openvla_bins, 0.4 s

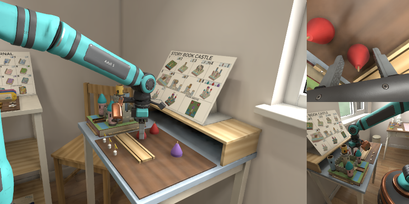R -52 135 889, -4 96 29, 6 29 -96, 58. Camera 415, 4 -96 -29

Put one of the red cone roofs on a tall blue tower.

128 130 128 129 128 128 134
